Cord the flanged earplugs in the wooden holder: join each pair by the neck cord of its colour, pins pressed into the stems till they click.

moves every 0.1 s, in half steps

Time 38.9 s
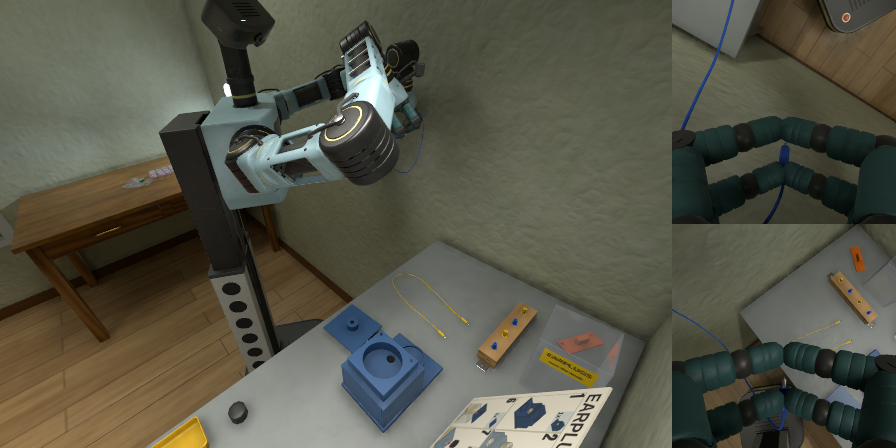C534 R540558430550586502503501400000t519493609i519506609m481507608r481493609e505537358 L544576485504600507406501535000t519504610i519493611m481494611r481506611e497544538

R478540477499514517500
R478540477499514517500
R478538477501514518500
R475538477501514518500
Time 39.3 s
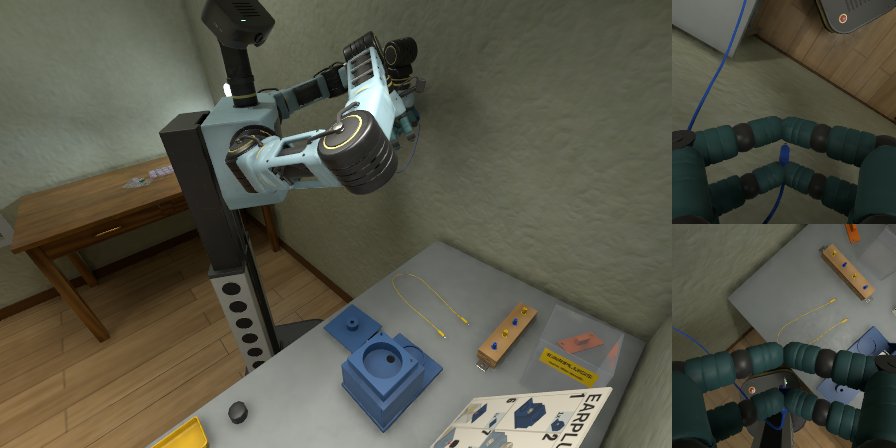C534 R536565426542591498495500400000t519493609i519506609m481507608r481493609e504539356 L543575486503600507406500534000t519504610i519493611m481494611r481506611e496542540

R475538477501514518500
R476534478500512516500
R480530484502512514500
R483524486501508511500
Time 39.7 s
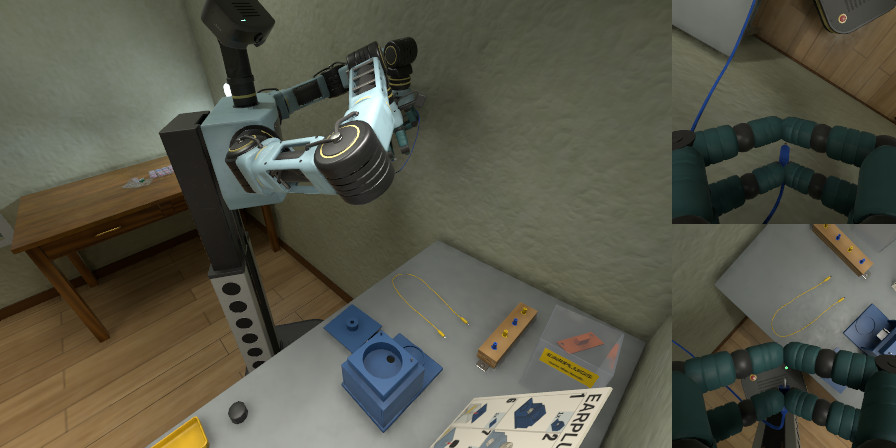C534 R533571423534594496488500401000t519493609i519506609m481507608r481493609e503542353 L543575486503600507406500534000t519504610i519493611m481494611r481506611e496542540

R486518492501506508500
R491510495
hold
hold
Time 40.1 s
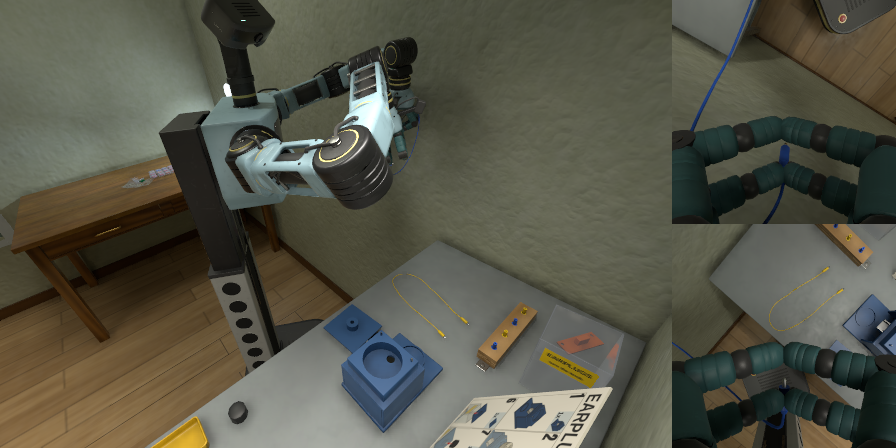C534 R532573422531595496486500401000t519493609i519506609m481507608r481493609e502543352 L543575486503600507406500534000t519504610i519493611m481494611r481506611e496542540

hold
hold
B500500498
B500500492
B500500484
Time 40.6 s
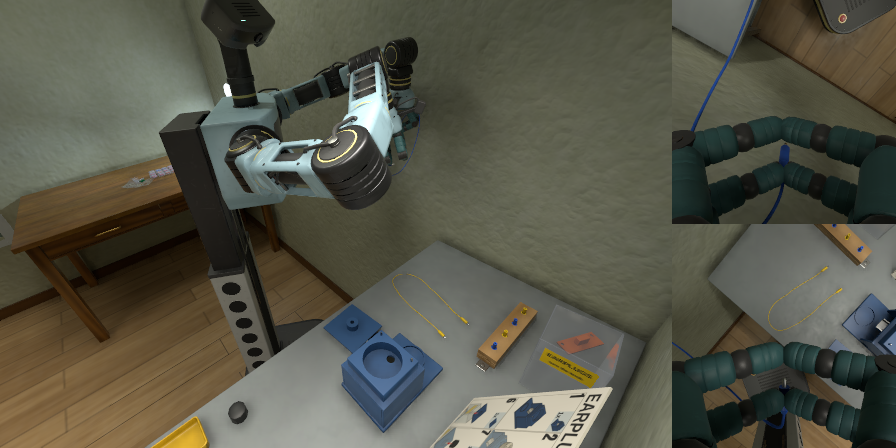C534 R532573421531595496485500401000t519493609i519506609m481507608r481493609e501543352 L543575485503600507406500535000t519504610i519493611m481494611r481506611e497542539

B501500476
B501500469
B501500462
B501499455
